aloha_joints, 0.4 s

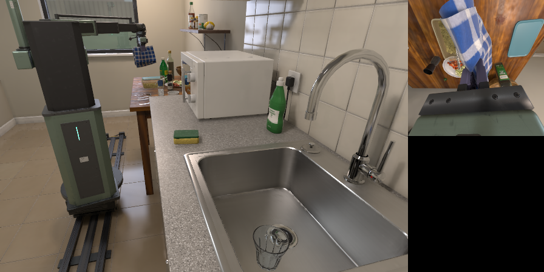R joints 49 203 203 0 -90 42, 582 -606 1119, 0 0 -100, 100 -1 0, 7. Torso joints 831. Base. Camera -1720 -113 1314, 82 -39 -42, -43 -90 0
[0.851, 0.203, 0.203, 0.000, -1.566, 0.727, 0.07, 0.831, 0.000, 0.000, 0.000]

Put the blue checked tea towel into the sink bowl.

[0.852, 0.203, 0.203, 0.000, -1.566, 0.725, 0.05, 0.831, -0.071, 0.016, 0.000]
